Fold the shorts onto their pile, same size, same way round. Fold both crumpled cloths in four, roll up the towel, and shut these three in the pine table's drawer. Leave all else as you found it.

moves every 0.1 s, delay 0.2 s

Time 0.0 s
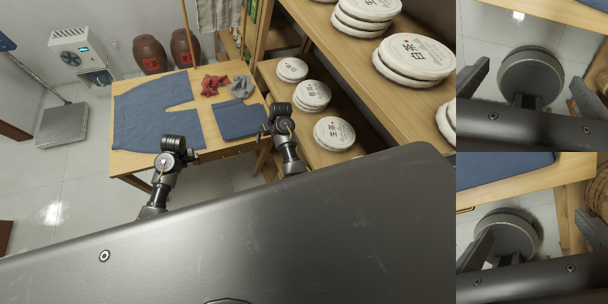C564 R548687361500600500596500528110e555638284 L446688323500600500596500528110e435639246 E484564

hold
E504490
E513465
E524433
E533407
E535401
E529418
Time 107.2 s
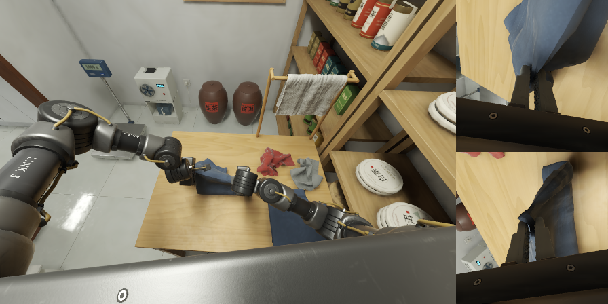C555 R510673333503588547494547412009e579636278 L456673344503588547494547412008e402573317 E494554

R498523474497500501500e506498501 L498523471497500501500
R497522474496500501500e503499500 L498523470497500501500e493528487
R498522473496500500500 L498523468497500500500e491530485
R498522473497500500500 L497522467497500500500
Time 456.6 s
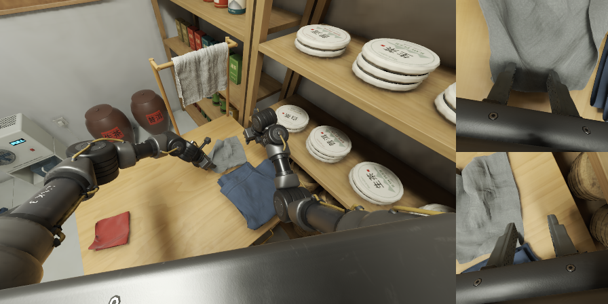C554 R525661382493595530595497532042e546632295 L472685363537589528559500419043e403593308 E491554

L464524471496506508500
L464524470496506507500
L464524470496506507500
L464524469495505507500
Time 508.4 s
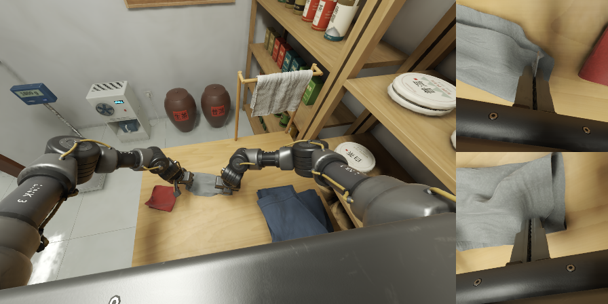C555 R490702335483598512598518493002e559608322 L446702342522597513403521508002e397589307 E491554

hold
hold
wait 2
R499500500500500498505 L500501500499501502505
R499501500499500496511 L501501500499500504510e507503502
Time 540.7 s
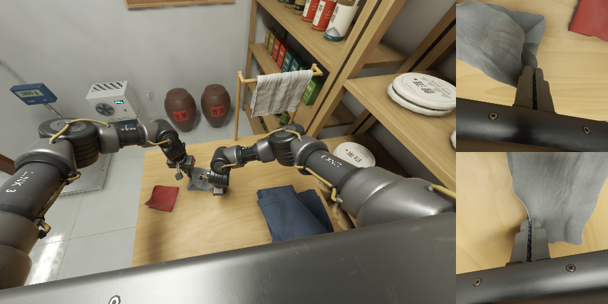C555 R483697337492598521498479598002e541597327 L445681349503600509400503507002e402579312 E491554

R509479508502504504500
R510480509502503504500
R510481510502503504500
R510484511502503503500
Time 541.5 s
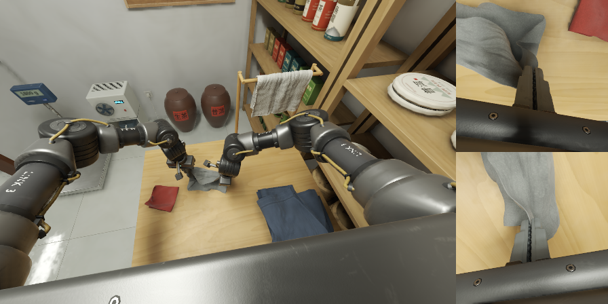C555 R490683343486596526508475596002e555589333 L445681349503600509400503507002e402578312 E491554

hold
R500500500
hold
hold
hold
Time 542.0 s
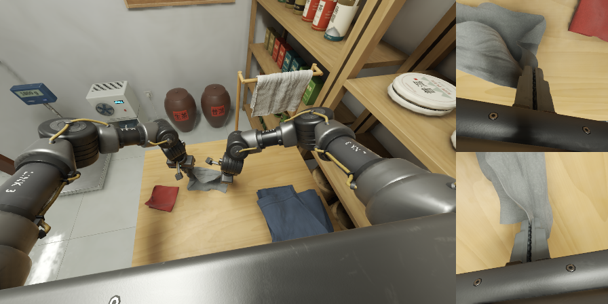C555 R491681344485595527509475596002e557588334 L445681349503600509400503507002e402578312 E491554

hold
R501500500
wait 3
B504500500
B516500500
B531500500
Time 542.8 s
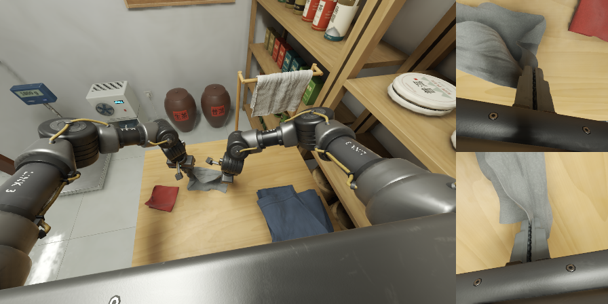C554 R491681345485595527509474596002e557588334 L445681350503600509400503507002e402579313 E491554

L499502503500500500500 B544500500
B549500500
L499503504 B546500500
B535500500
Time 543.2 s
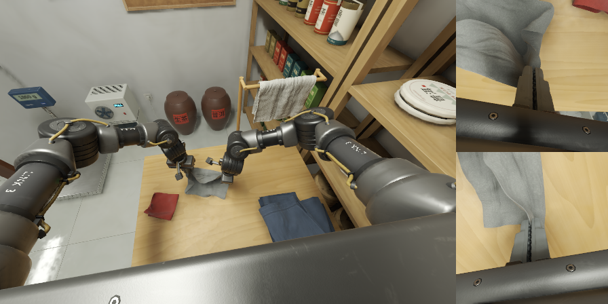C555 R491681344485595527509474596002e557588333 L445681349503599510400503507002e401578312 E491554

B518500500
hold
hold
hold
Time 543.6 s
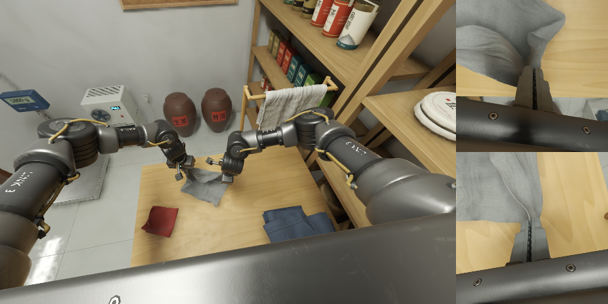C555 R492682342485596526509476597002e558588328 L446682347503600509400503507002e402578307 E491554

hold
hold
hold
hold
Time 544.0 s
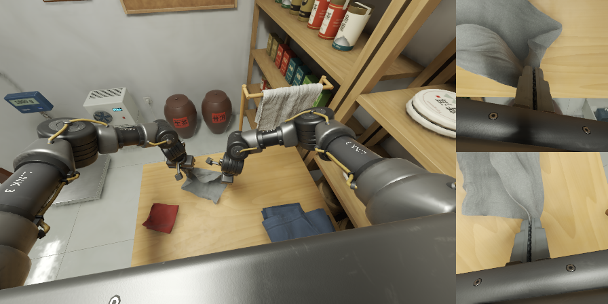C554 R491680346485595528509474596002e557588337 L445680351503599511400502507002e401579315 E491554

hold
hold
hold
hold
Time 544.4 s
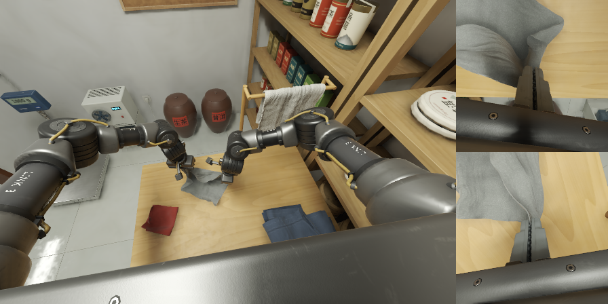C555 R491681344485595526509475596002e558588333 L445681349503599509400503507002e402579311 E491554

hold
R500501505 L501502503
R502500507500500499500 L502502503501500500500
R503501511499500498500 L505502504502500500500
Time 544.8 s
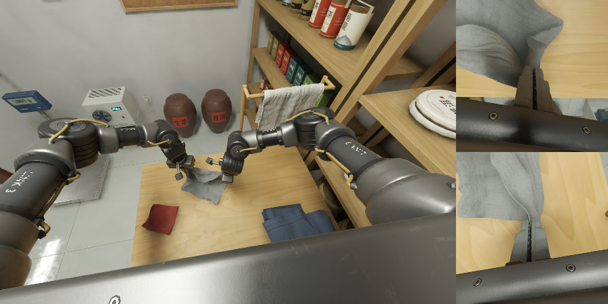C555 R491681344485595527509475596002e558588333 L445681349503599510400503507002e401578312 E491554

R505503515499500497500 L506504506502500500500
R505505521499501497500 L508507509503500500500
R506507524499501496500 L508511512503500500500
R506510524498501496500 L509512512504500500500
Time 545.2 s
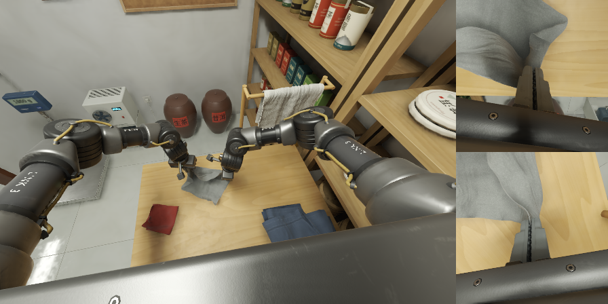C554 R493682351488596526509475597002e556587334 L447683352503599512400502507002e404580313 E491554

R506511522498500496500 L508512512504500500500
R506512520499500497500 L509512510
R505513518499500497500 L508513511503500500500
R506516517 L508515511
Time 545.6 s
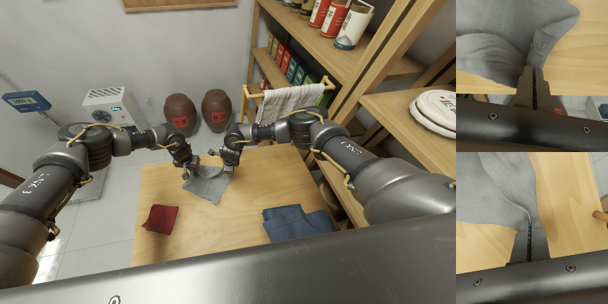C555 R495686358493597523508477597002e553587333 L450687356503599516400502507002e408583313 E491554

R506519517499500499500 L507517510502500500500
R505521516499500499500 L507517510
R505523514 L507518509502500500500
R503522511 L506517509
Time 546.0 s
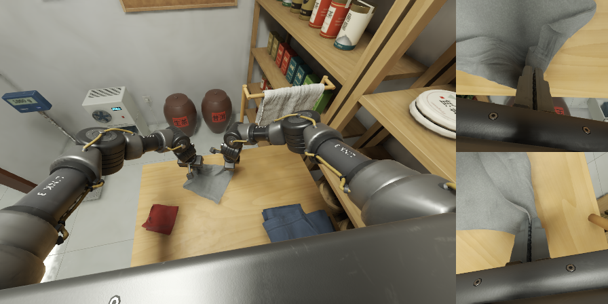C555 R497692365495597522508479597002e549589332 L453693360503598518400502507002e414587312 E491554

R503520509500501499500 L505515507
R502515505 L503511506501500500500
R501510504 L503508503
R501505501499500500500
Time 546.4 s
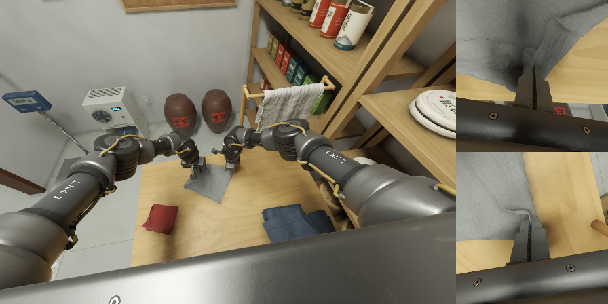C555 R498700369496598521508479598002e543595329 L455699363503598520400502507002e422592311 E491554

hold
R501500500500500500500 L500499501
R500500500
hold
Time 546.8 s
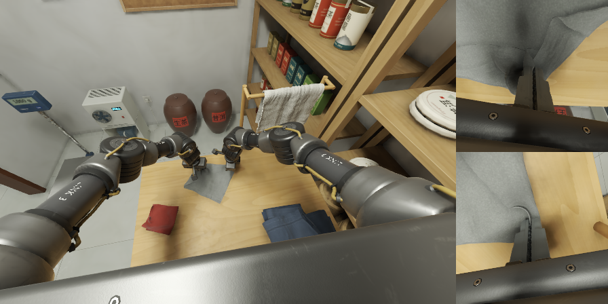C555 R498702370497598520508480598002e541596327 L456700364503598520400502507002e425594311 E491554

hold
L500500500500500500506
hold
L500500499500500500517
hold
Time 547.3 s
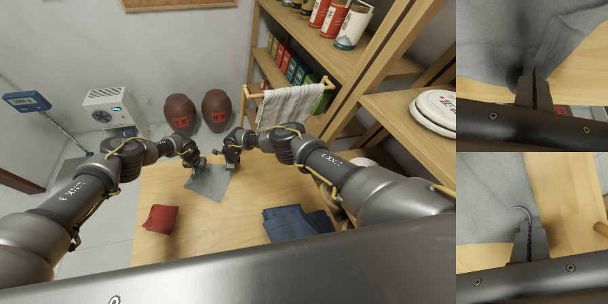C555 R498702370497598521508480598002e541596327 L456700364503598520400502507006e425594311 E491554

hold
hold
L500499500500500500512
L499497500
L498490500
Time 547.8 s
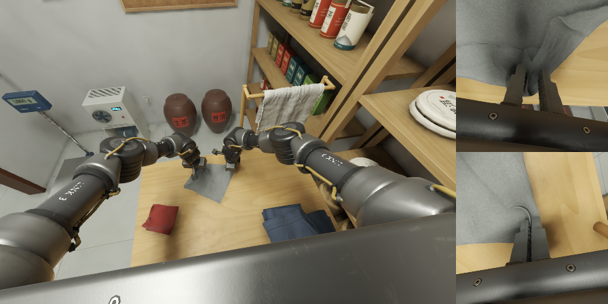C555 R498702370497598521508480598002e541596327 L456700364503598520400502507019e425594311 E491554

L495480499
L493476499500498499503
L491478498499495498500
L492483498499491497500
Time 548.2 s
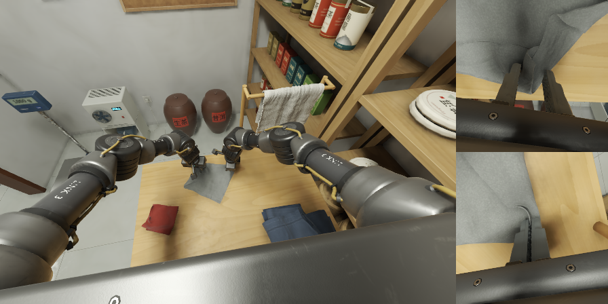C555 R498702370497598521508480598002e541596327 L455697364503598520400502507031e421591312 E491554

L492486497498487497500
L493489496498484496500
L492491495497482496500
L493492494497482496500
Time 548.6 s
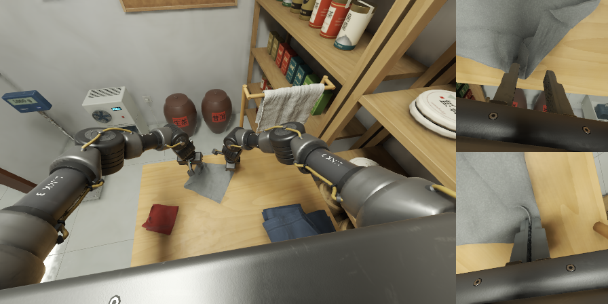C555 R498702370497598521508480598002e541596327 L451689363504598520400506494034e412586312 E491554

L492492494497482496500
L492492493498483496500
L492493492498483496500
L492495491497483496500
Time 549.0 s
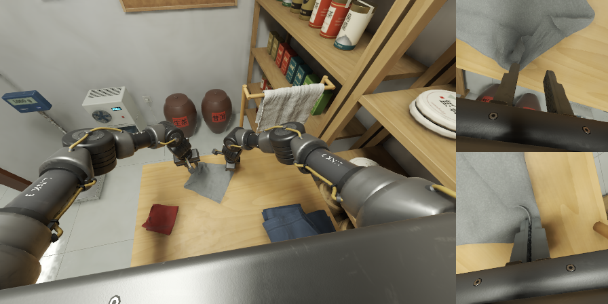C555 R498702370497598521508480598002e541596327 L448686361505598517405510471034e407586311 E491554

L491496491497482495500
L492496491498484495500
L492498492498486496500
L495499493498489497500
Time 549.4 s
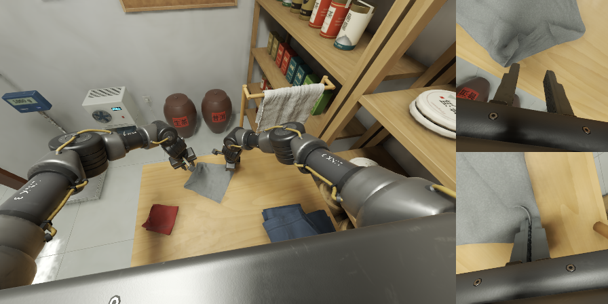C555 R498702370497598521508480598002e541596327 L446684358507598516413514452034e402587309 E491554

L496500495499492498500
L498499497500495499500
hold
hold
